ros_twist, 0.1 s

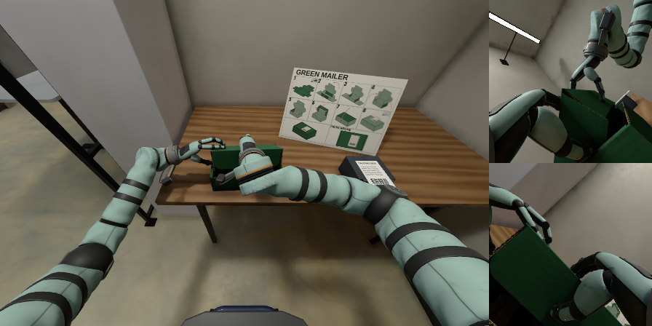R 571 -3 921, 50 2 -86, 86 4 50, 49, tips 13 8 105, 18 70 105, 3 71 105. L 584 94 898, 18 -83 -53, -11 52 -85, 66, tips 14 -6 104, 18 -85 105, 3 -85 105. Base. Head 0 34. Camera 198 1 1280, 68 0 -73, 0 -100 0

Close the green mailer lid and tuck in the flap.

right_twist: {linear: {x: -0.025, y: -0.001, z: -0.049}, angular: {x: 0.00, y: -0.04, z: 0.00}}
right_gripper: {position: 0.048}
right_thumb: {thumb_x: 0.001, thumb_y: -0.010, thumb_z: -0.002}
right_index: {index_x: 0.000, index_y: 0.000, index_z: 0.000}
right_middle: {middle_x: 0.000, middle_y: 0.000, middle_z: 0.000}
left_twist: {linear: {x: 0.000, y: 0.000, z: 0.000}, angular: {x: 0.00, y: 0.00, z: 0.00}}
left_gripper: {position: 0.075}
left_thumb: {thumb_x: 0.000, thumb_y: 0.000, thumb_z: 0.000}
left_index: {index_x: 0.000, index_y: 0.000, index_z: 0.000}
left_middle: {middle_x: 0.000, middle_y: 0.000, middle_z: 0.000}
cmd_vel: {linear: {x: 0.000, y: 0.000}, angular: {z: 0.00}}
head: {pan: 0.00, tilt: 0.00}
